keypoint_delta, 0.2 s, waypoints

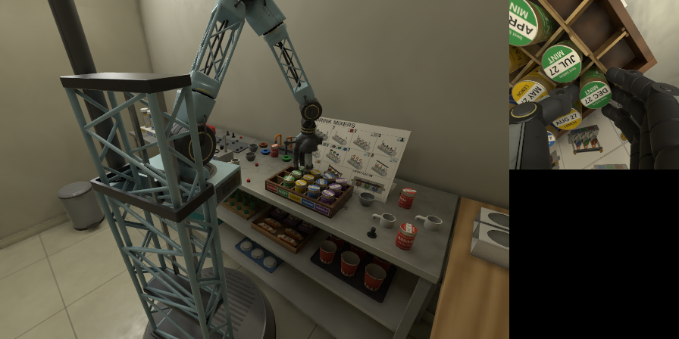R 212 486 940, 0 100 9, -5 -9 99, 41, tips 0 -32 176, 30 25 177, 0 32 179, -30 23 177. Base. Camera 1367, -1 46 89, 100 3 0

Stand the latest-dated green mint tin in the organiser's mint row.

R500500500500500496500499505t500499500i500501500m500501500r500501500 B500500500
